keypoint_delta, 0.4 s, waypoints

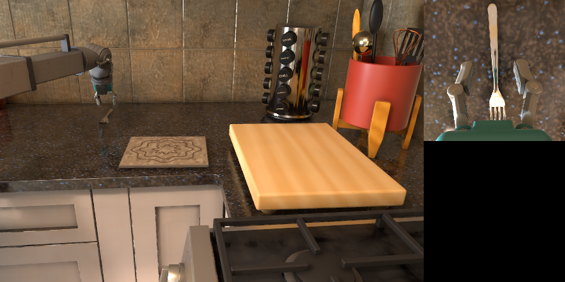R -366 342 1170, -6 89 45, 99 1 11, 41. Camera 1309, 1 38 92, 100 -2 0

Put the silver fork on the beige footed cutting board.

R497499507501501501501501501
